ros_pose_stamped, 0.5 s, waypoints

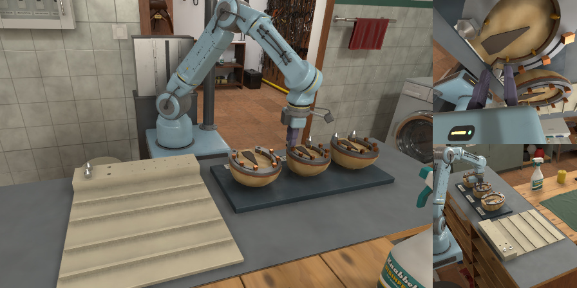R 484 288 119, -1 0 -100, 97 -23 -1, 26. Base. Camera 1159 -196 486, -85 30 -44, 31 95 3
pose: {position: {x: 0.4841, y: 0.2878, z: 0.1191}, orientation: {x: -0.784, y: -0.620, z: 0.002, w: 0.002}}
gripper: {position: 0.0258}
base: {forward: 0.0000, left: 0.0000, turn_left: 0.000}

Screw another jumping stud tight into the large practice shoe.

pose: {position: {x: 0.4815, y: 0.2602, z: 0.1481}, orientation: {x: -0.759, y: -0.651, z: 0.002, w: 0.002}}
base: {forward: 0.0000, left: -0.0001, turn_left: 0.000}
